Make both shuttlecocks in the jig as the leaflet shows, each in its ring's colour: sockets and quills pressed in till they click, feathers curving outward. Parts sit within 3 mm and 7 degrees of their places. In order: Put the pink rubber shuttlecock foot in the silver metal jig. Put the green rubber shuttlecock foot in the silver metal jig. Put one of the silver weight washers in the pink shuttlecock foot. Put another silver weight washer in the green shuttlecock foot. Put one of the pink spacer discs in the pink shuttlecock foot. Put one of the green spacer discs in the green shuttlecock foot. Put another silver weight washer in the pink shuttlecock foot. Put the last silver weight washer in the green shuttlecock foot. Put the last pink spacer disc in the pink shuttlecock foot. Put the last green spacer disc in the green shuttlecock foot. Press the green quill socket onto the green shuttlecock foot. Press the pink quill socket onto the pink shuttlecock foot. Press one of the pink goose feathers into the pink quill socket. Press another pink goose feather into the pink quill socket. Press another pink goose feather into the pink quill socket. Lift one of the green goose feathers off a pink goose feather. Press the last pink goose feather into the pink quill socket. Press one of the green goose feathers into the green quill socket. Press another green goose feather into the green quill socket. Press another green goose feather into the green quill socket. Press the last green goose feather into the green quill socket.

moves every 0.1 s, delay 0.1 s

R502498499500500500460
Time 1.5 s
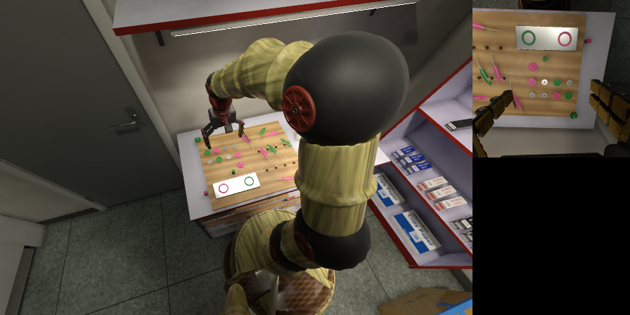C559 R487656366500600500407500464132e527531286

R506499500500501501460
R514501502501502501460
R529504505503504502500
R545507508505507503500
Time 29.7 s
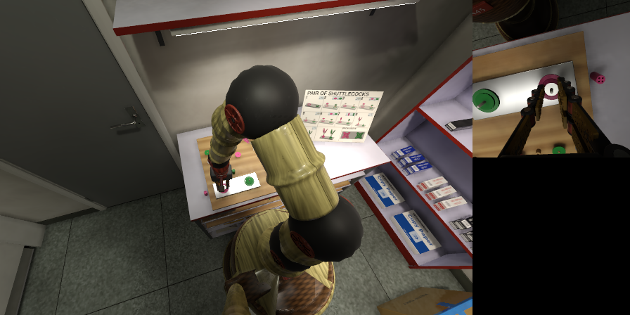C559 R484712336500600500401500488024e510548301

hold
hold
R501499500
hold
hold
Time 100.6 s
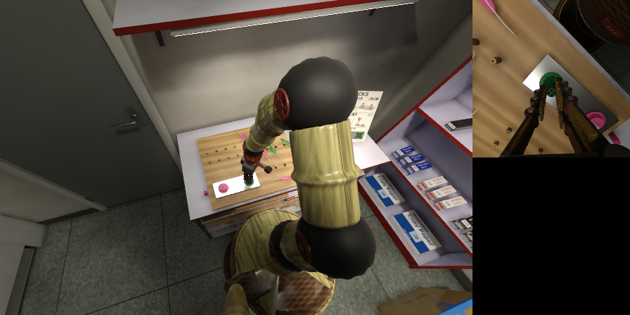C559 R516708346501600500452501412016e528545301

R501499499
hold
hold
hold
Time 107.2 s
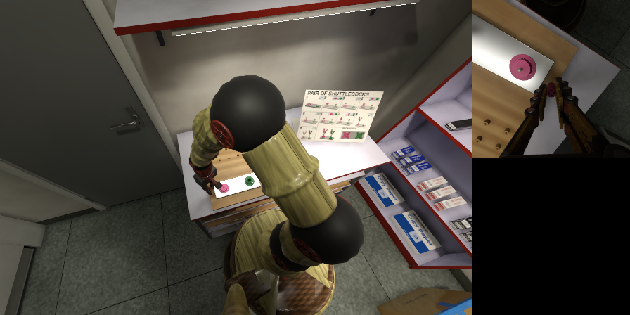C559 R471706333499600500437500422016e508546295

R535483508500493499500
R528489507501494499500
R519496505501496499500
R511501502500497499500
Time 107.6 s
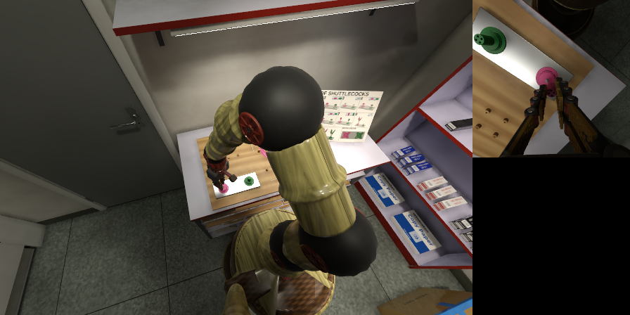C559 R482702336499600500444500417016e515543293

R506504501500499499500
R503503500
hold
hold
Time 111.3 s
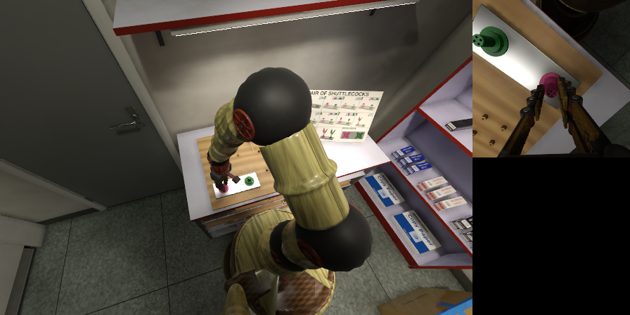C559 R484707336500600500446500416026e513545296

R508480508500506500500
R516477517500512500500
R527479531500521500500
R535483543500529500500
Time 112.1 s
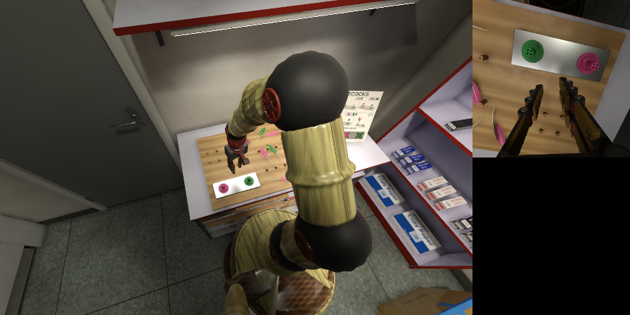C559 R503695360498600498409498459031e526543303

R542498550500535499500
R540500548500533499500
R539502545500532499500
R538502546500531499500
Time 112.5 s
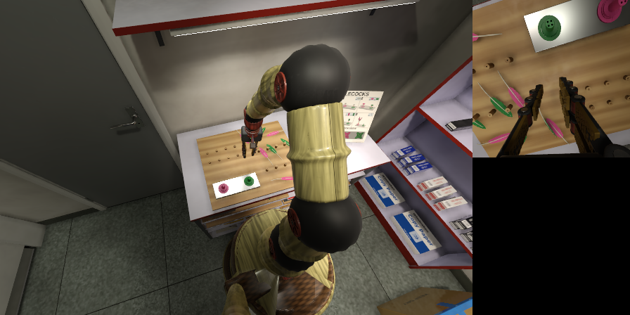C559 R520695380498600498400498506031e532548315

R540504547500532499500
R542505550500534499500
R543507552500536499500
R543510552500536499500
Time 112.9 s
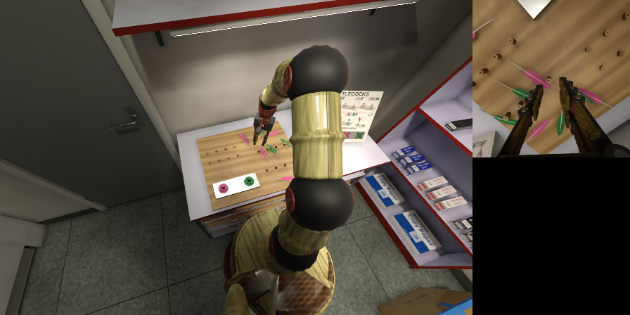C559 R536697400497600497414499550031e539556328

R542513551500535499500
R539515547500533499500
R533518540500528499500
R525520531501522499500
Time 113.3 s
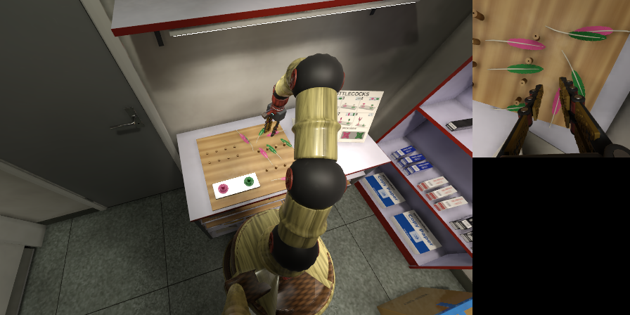C559 R552703420496600497447500585031e547569342

R515520520501514499500
R507518510501508500500
R502513503
R500508500
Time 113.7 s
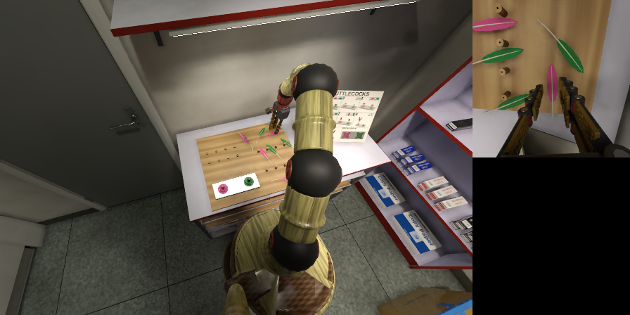C559 R558711427495600497463501593031e550577347

hold
hold
hold
hold
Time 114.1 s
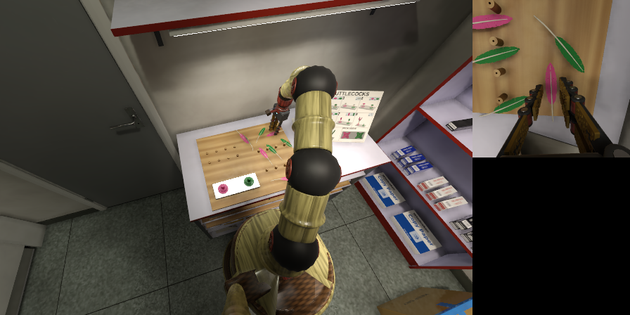C559 R558713428495600498463500593031e550577348

hold
R499498498
R498498498
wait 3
R499501499500500499500
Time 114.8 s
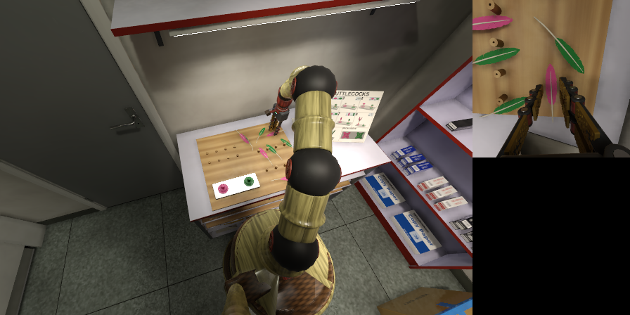C559 R558713428496600498463500593031e550577348

R499504499
R499507498
R500507498
R500505498
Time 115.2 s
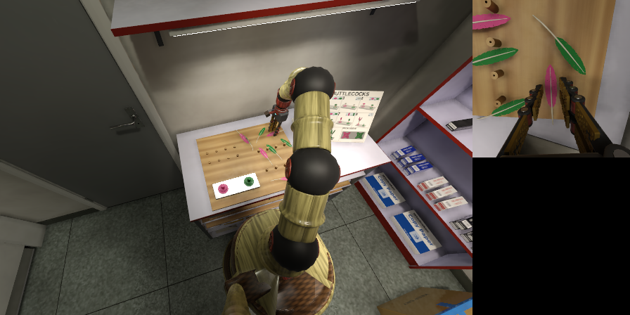C559 R558716428496600498463501593031e550579349

R499503499
hold
hold
hold
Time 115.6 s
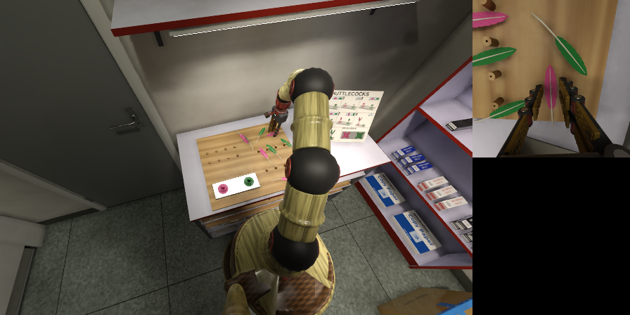C559 R558717428496600498463500593031e549579349

R499499498500500500487
hold
hold
hold
hold
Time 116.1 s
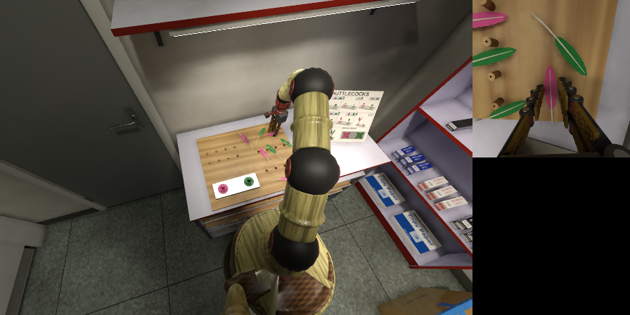C559 R558717428497600498463500593024e549579349

hold
hold
R500499498500500500492
R500497498
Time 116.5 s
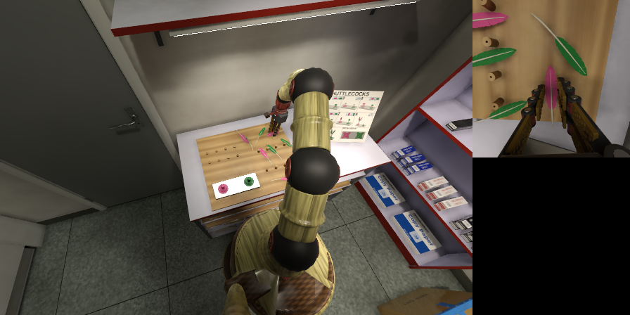C559 R558717428496600498463500593023e549579349

R500495499
R500490499
R500484499
R499482499
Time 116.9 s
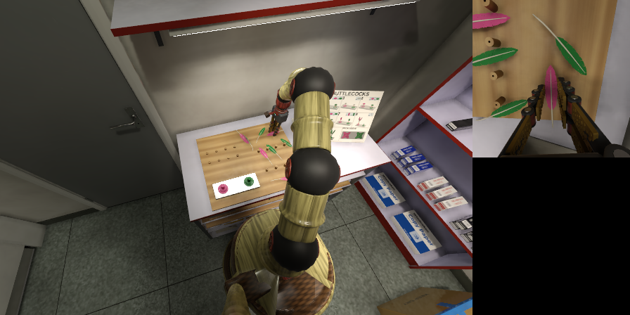C559 R558714427496600498463500593023e549577348

R499484500500500500504
R499489499
hold
R500497499
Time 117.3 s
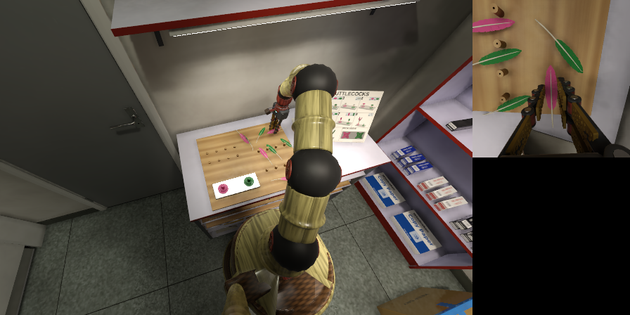C559 R558710427496600498463500593023e549575347

hold
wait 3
R498492497
R495486494499499501500
R487479484496497503500
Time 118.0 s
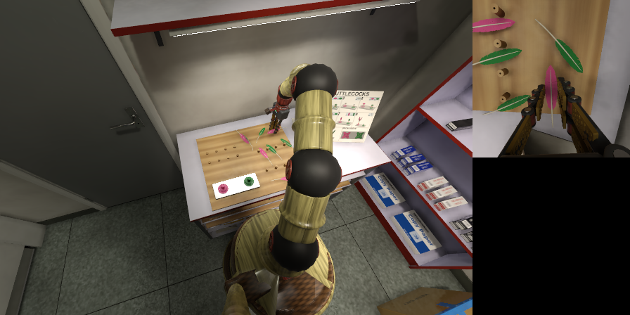C559 R557709427496600498463500593023e549574345

R478477471491494505500
R468476459488492508500
R461477452485490510500
R458479448484489511500
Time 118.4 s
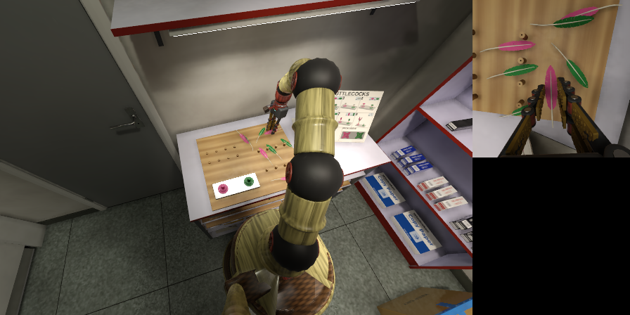C559 R548700415489598486455508589023e546567341

R458480448484489512500
R458479448484490513500
R459479447484490513500
R459479447485490513500
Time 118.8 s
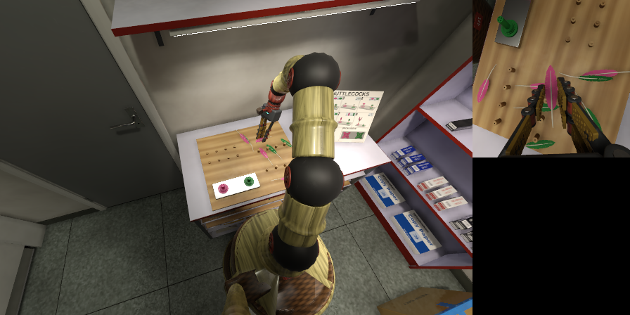C559 R531692395478590464440517578023e542563338

R459479448485490514500
R461480451486491514500
R464481455487492513500
R465482456487492513500
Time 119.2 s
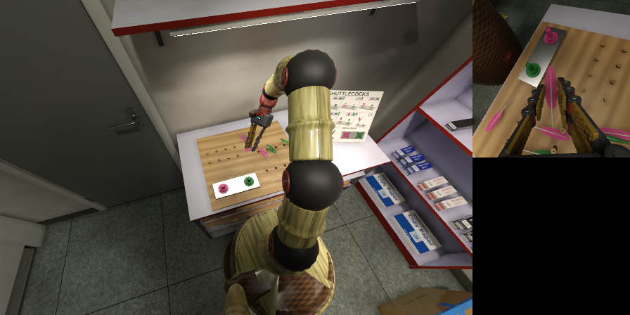C559 R515684375469577444427518566023e537560335

R464481454487492514500
R462480451487492515500
R460479449487493515500
R459479448486493516500
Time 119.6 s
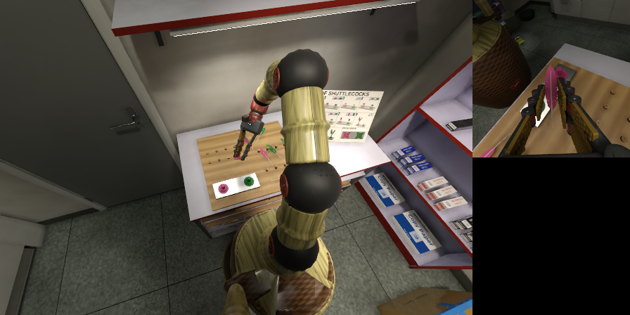C559 R501677357464560429417514554023e531559333

R460480449486493516500
R465485455488495515500
R471492463490496512500
R481503474493498509500
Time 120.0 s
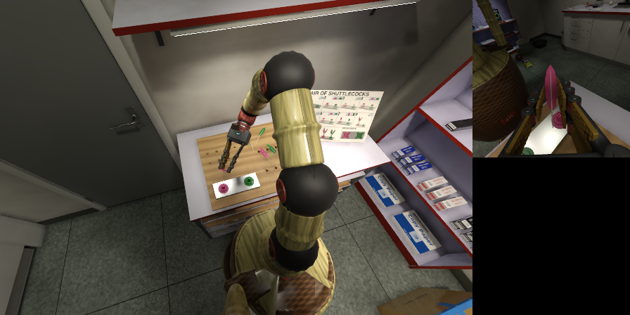C559 R486671338460540417411504545023e524561332

R489513484495499506500
R496518492
R499519497
R500514499
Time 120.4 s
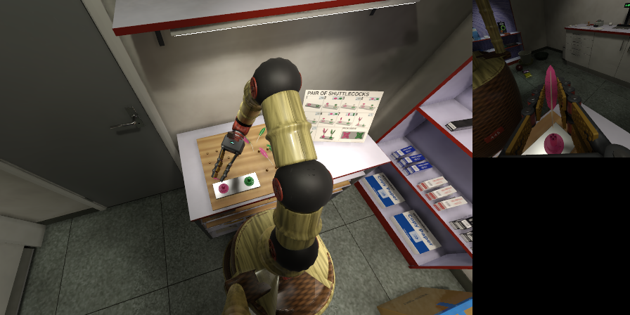C559 R481676332459531414410501543023e522567337

R501509499
R501503499
hold
hold
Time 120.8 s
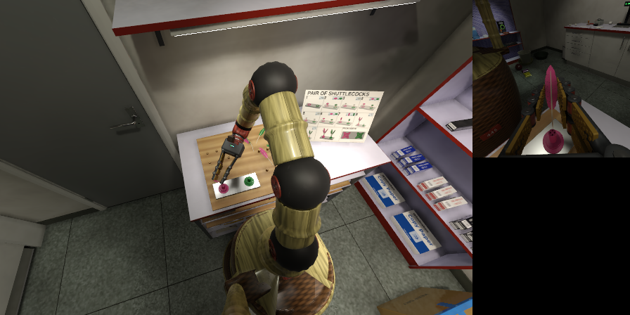C559 R481680332459532414410501543023e521568338

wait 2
R502499499
hold
R502498500
R501498500
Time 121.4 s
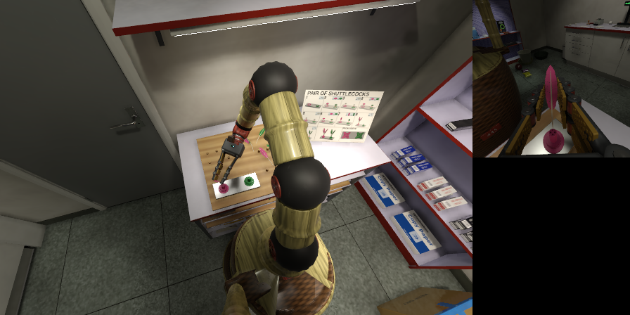C559 R481680332459532414410501543023e521568338

hold
hold
R501499499
R502501499500499500500
R502502499
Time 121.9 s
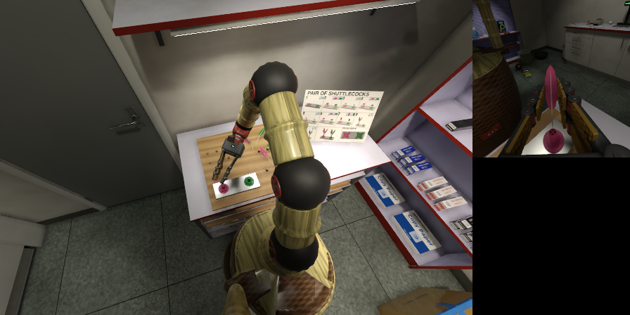C559 R481680332460532414410501543023e521569338

R501503499
R501503499
R501503498
R501502499
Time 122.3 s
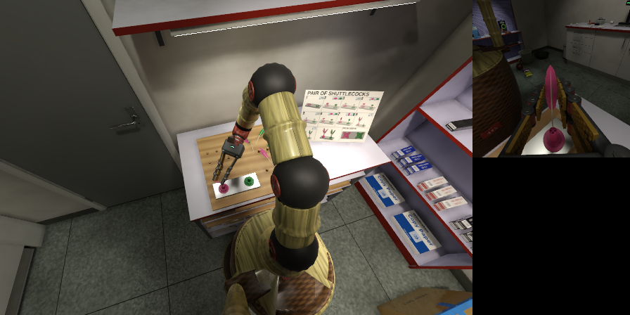C559 R481682332460532414409501542023e521570339

R501502499
hold
R501501499
R501501500
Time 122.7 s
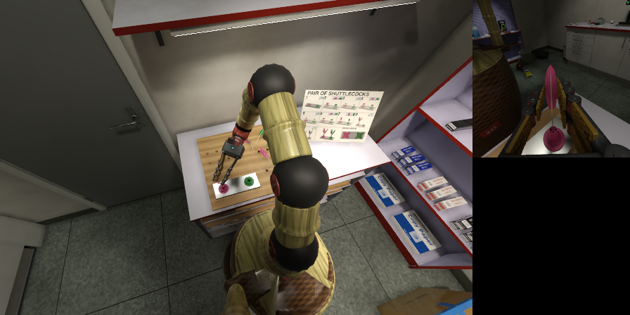C559 R481683332460532414409501543023e521571339

R501501499
R501501499
R501502499
R501503500
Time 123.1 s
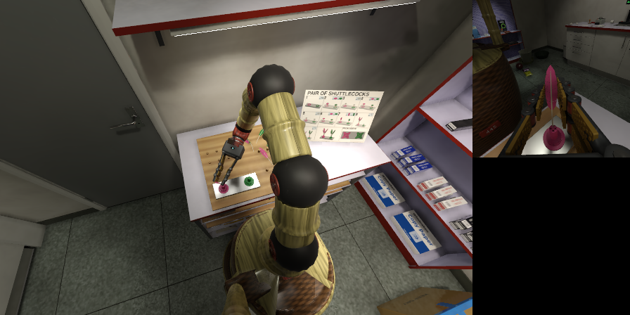C559 R481684332460532414409501543023e521571340

R501504500
R500504499
R500503498
R501503499
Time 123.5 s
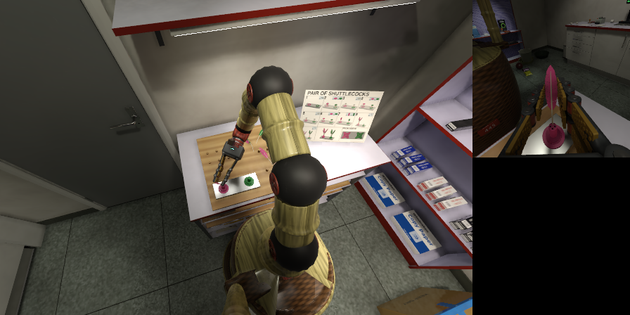C559 R481686332460532414409501542023e520573341

R501503499
R501503499
R501498499
hold
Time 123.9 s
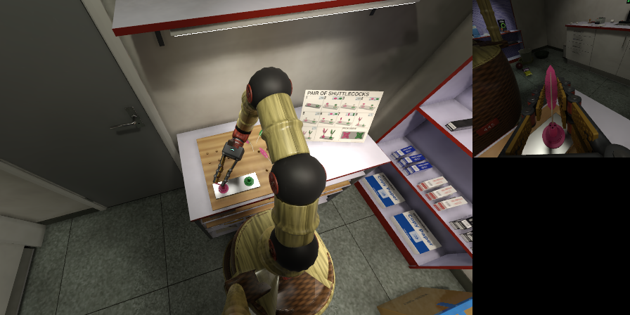C559 R481687332460532414409501543023e520574342

hold
hold
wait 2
R501499499
R501500499500499500510
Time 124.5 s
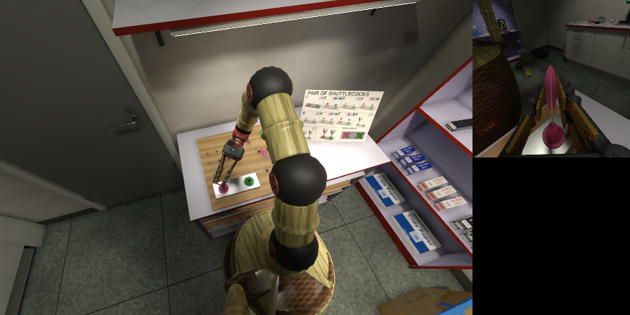C559 R481687332460532414409501543023e520573341

R501500499500499500506
hold
hold
hold
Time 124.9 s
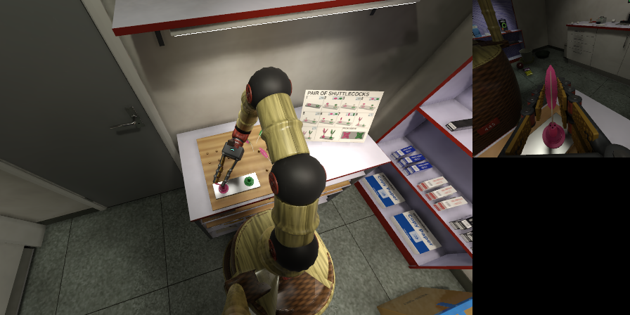C559 R481687332461532414409501542029e520574342

hold
R501498499
R501493499
R501487499
R501477500
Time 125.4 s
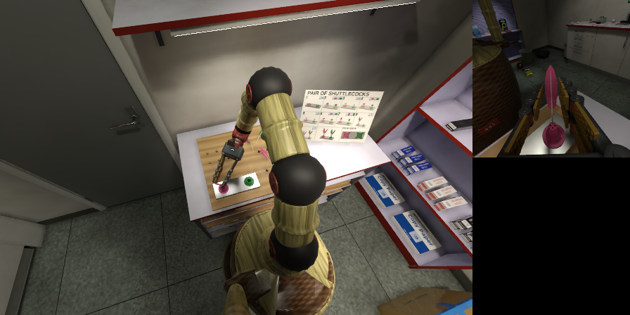C559 R481686332461532414409501542029e520572340

R501470500
R503468502501501497500
R507474505501503492503
R515488513501506481500
